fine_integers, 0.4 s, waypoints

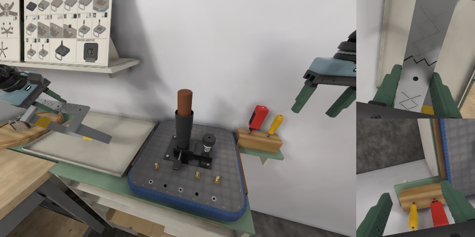R 457 -363 324, 2 1 -100, 25 97 1, 70. L 591 468 262, 47 -12 -87, -84 23 -49, 40. Base. Head 0 35. Camera 185 0 486, 82 0 -57, 0 -100 0
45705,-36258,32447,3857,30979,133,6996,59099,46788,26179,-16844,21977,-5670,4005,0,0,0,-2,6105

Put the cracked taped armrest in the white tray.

45713,-36300,32430,3852,30941,55,6996,63599,52991,24830,-15695,20606,-7632,3028,0,6,0,-18,6115
